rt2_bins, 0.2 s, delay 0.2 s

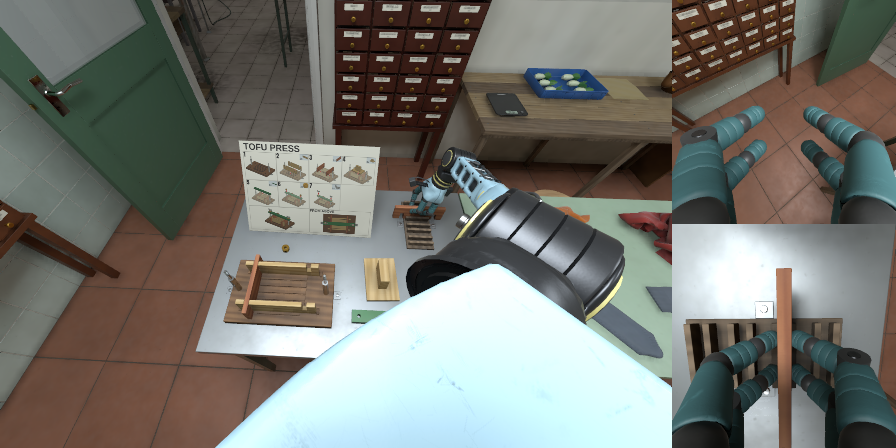R 322 -621 60, 18 18 -97, 71 -71 0, 7, tips 19 -11 130, 19 12 130, -19 12 131, -19 -11 131. L 490 448 400, 78 11 -62, 14 -99 0, 34, tips 19 25 131, 19 -25 131, -19 -25 131, -19 25 131. Base. Head -42 55. Camera 105 -49 758, 42 -38 -82, -67 -74 0

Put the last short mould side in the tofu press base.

0 128 128 149 128 128 128 255 128 128 128 128 128 128 128 128 128 128 128 128 128 128 128 128 128 128 178 128 128 128 128 128 128 128 128 128 128 128 128 128 128 128 128 128
